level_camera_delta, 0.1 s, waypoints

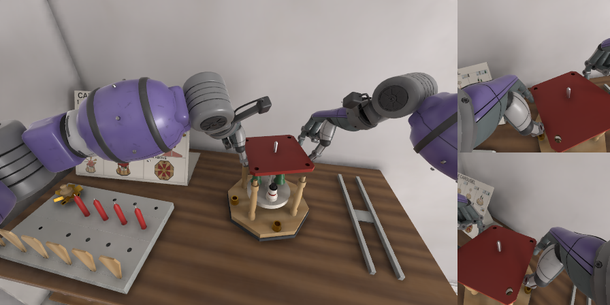R 198 302 428, -35 94 -4, -12 -1 99, 32, tips 15 14 124, 15 79 125, 6 43 74, -10 40 66. L 34 303 410, 32 95 4, 11 1 -99, 33, tips 15 -14 124, 14 -79 125, 6 -44 74, -10 -40 66. Base. Head 9 36. Camera 1315, 0 59 81, 100 0 0

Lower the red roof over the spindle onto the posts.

R495522501500500501499t507500500i502498499m500500500r500500500 L503522501499500498498t510499500i501499500m500500499r500500499 B500500500 E501500
